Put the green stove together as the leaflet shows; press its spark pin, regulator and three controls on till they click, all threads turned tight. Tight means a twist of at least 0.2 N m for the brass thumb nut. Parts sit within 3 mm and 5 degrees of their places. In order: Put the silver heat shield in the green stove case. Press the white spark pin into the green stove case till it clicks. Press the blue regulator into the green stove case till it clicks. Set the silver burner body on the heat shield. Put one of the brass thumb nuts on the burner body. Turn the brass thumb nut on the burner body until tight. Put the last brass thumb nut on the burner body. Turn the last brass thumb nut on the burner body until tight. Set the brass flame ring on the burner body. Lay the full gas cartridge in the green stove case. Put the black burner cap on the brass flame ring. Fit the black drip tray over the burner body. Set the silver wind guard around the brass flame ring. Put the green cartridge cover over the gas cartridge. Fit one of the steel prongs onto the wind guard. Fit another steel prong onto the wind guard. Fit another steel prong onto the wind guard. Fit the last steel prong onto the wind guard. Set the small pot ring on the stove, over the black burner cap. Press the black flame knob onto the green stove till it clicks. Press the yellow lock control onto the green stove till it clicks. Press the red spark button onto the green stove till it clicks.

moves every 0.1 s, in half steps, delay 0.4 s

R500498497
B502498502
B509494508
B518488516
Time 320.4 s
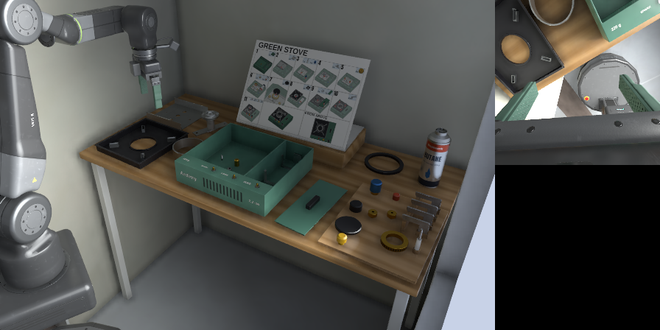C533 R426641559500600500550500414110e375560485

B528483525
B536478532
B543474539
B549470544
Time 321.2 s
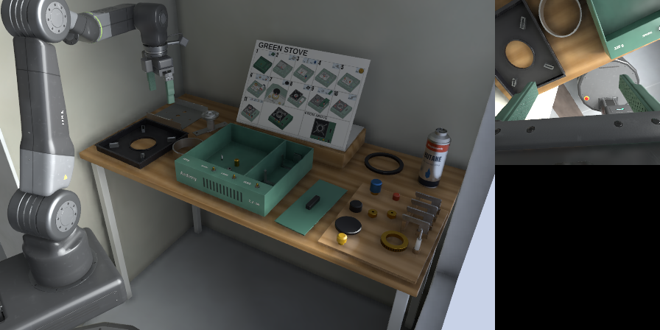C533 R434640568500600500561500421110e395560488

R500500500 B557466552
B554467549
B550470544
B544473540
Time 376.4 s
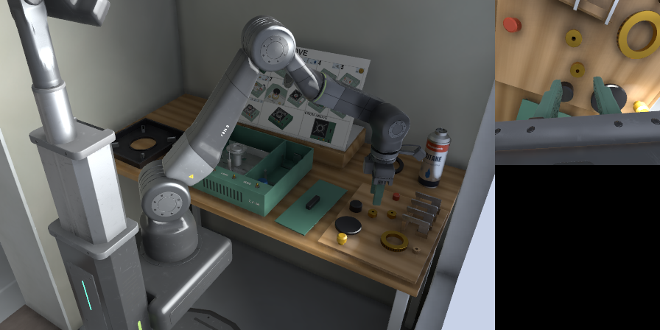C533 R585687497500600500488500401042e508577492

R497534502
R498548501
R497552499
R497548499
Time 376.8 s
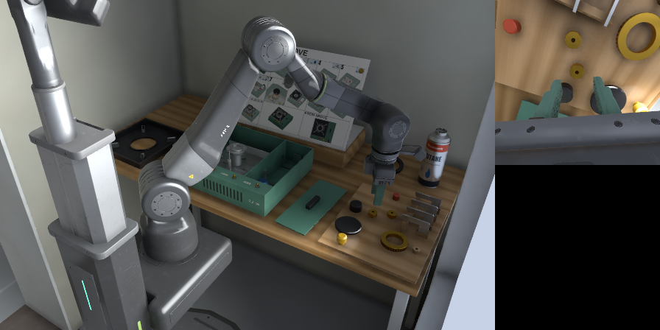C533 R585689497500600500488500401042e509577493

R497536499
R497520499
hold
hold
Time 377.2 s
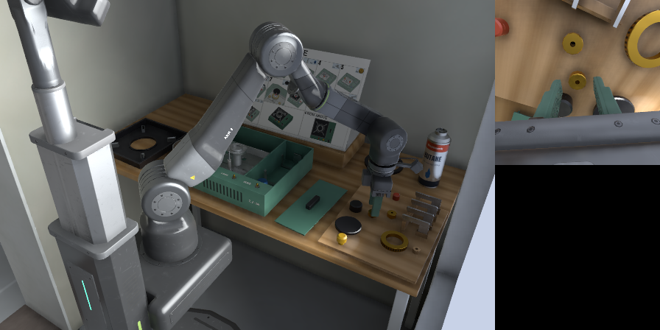C533 R585699497500600500488500401042e514581494

R497498499500500500475
hold
hold
hold
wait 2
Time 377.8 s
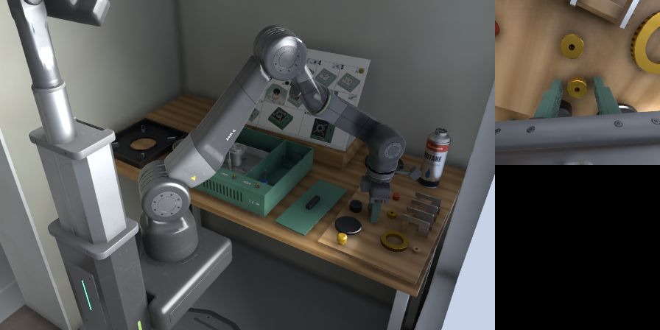C533 R585702497500600500488500401042e515583494

hold
R500498500500500500490
hold
R497498499
hold
R497494499
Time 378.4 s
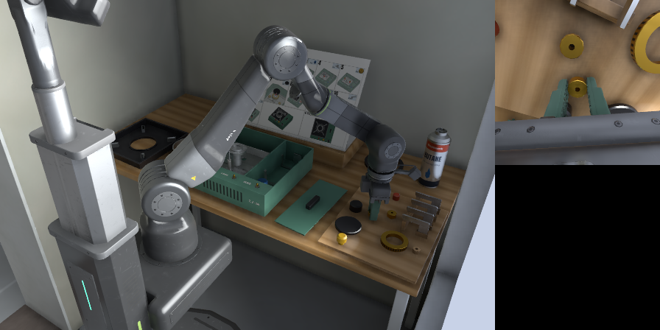C533 R585702497500600500488500401024e515583494

R498480501
R492462505
R468442520501498497500
R442432536500494500500
R420436553500490500500
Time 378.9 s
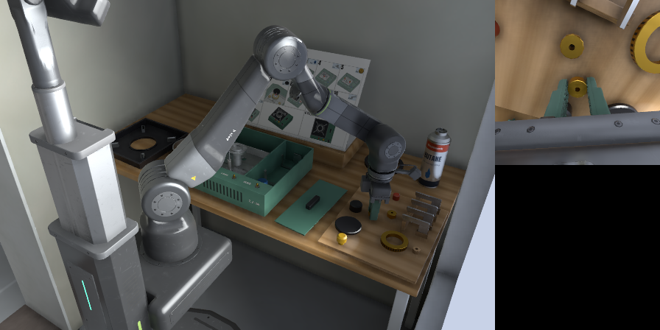C533 R585701497500600500488500401024e515582494

R409450562500488500500
R402462566500488500500
R401470567501488502500
R399474568501488502500
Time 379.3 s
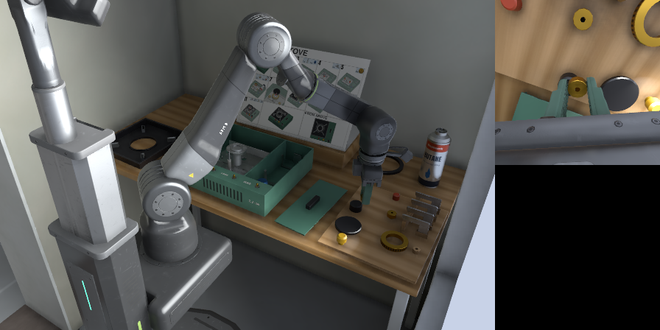C533 R575688504500600500492500400024e502573495

R400474570501488502500
R398476571501488502500
R399476568500488500500
R399474568500488500500
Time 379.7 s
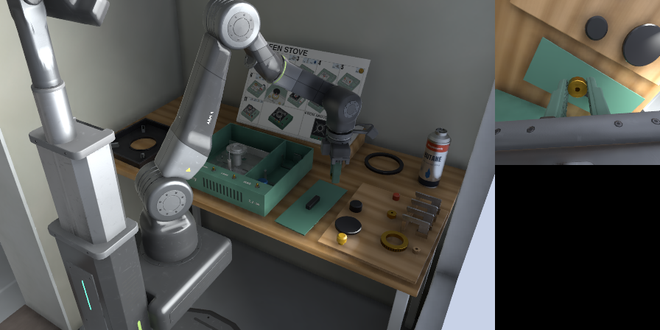C533 R554682518501600500501500400024e485565498

R399476568501488502500
R400480570501488502500
R400488570501488502500
R402508569501488502500
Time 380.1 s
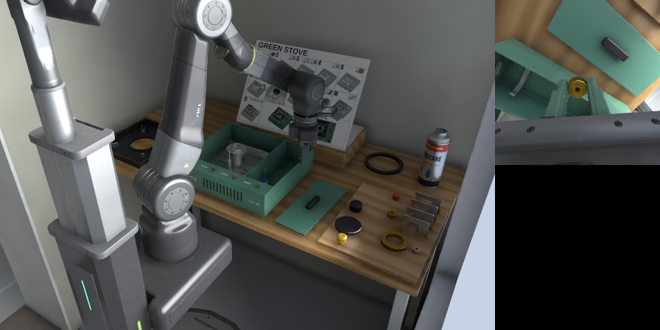C533 R533677533501600500510499400024e470560498

R408534565501488502500
R432566550501492502500
R455586530501494502500
R481578514
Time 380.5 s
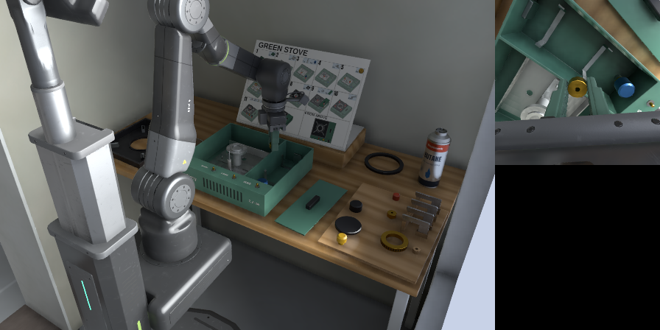C533 R512675548501600500519500402024e460558498

R493552504500500500500
R499524498
hold
hold
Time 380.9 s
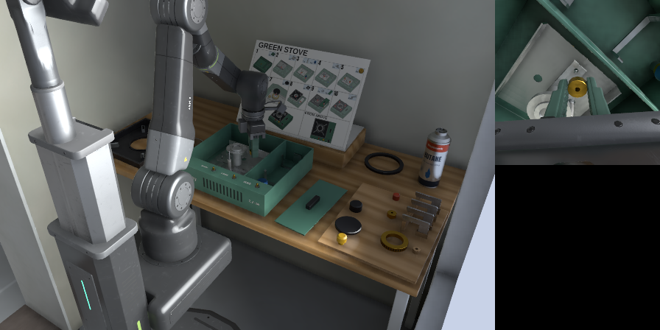C533 R501690555500600500523500403024e462561510

hold
R500502500
R500506500
R499510498
R499510498
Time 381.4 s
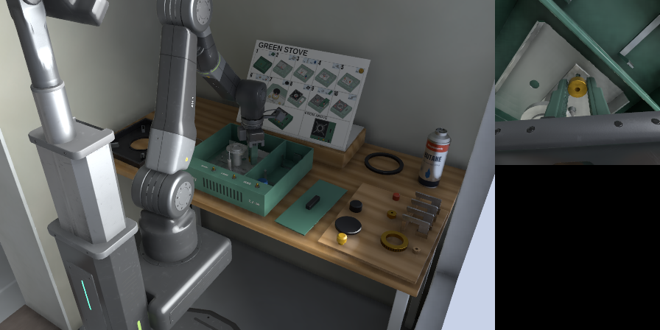C533 R501693555500600500523500403024e463562512

R499510498
R499510498
R499510498
R500510500
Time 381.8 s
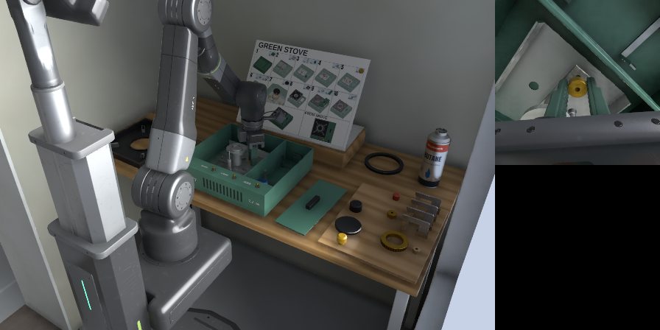C533 R501695555500600500523500403024e463563514

R500510500
R500510500
R502508499
R499504498
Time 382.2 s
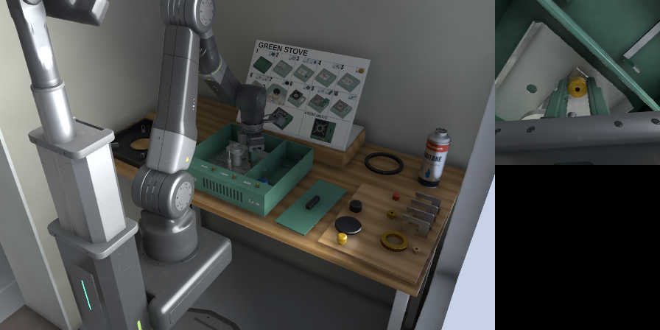C533 R501698555500600499523500403024e464564516

hold
hold
R499502498502544499500
R499504498502588499500
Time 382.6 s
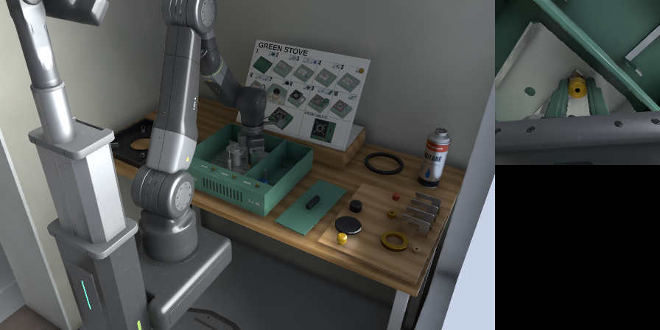C533 R501699555500600500523500403023e465565517

R499504498500608500500
R499502498500610500500
R500502500500612500500
R500502500500612500500
R500502500500610500500
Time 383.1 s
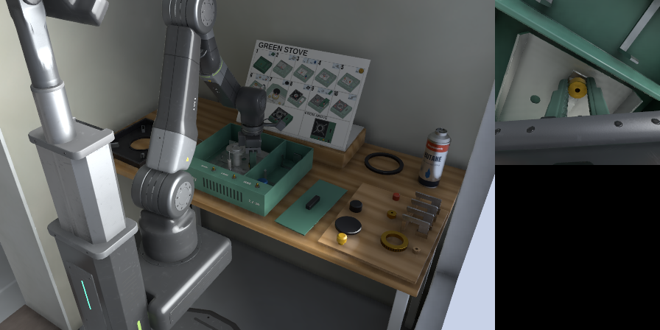C533 R501699555500600500483500401023e465565517

R500502500500604500510
R500502500500570500505
R500502500500526500500
R500502500500466500500
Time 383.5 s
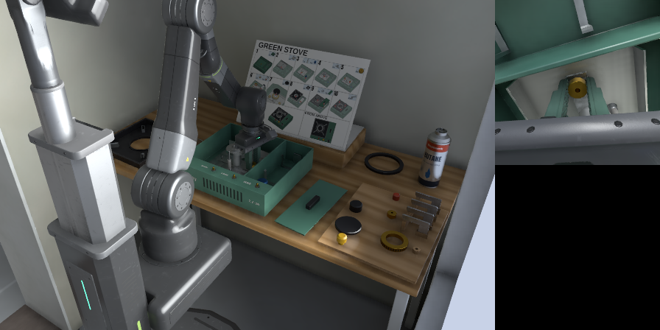C533 R501699555500600500417500444023e465565517

R501502502500418500500
R500500500500394500500
R499500498502390499500
R499500498502392499500
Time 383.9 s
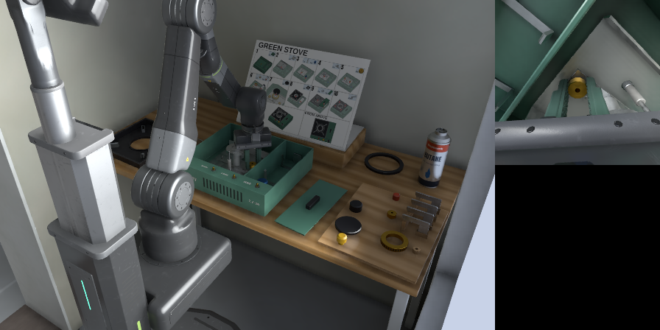C533 R501699555500600500402500478029e465565517

R499498498500392500500
R499498498500390500500
R499498498500396500492
R499500498500432500500
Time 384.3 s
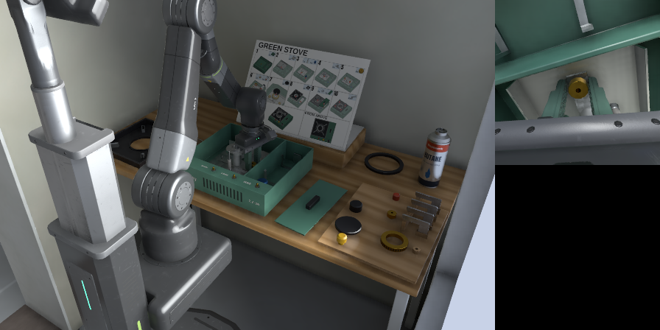C533 R501700555500600500444500417028e465565517

R500500500500476500500
R500500500500536500500
R499498498500584500500
R499498498500604500500
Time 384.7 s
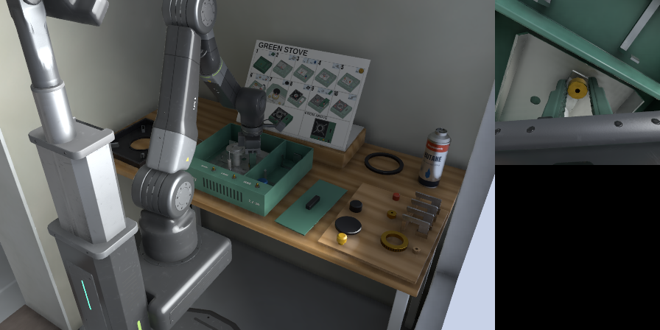C533 R501699555500600500516500401028e465565517

R499498498500608500500
R500498500500610500496
R500498500500610500500
R500498500500610500500
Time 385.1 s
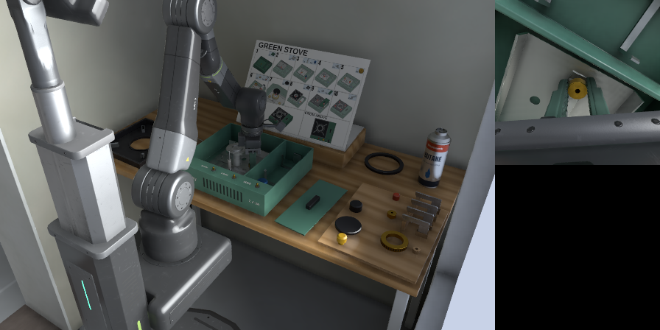C533 R501699555500600500482500402024e465565517

R500498500500602500510
R500498500500568500505
R500498500500524500500
R500498500500466500500
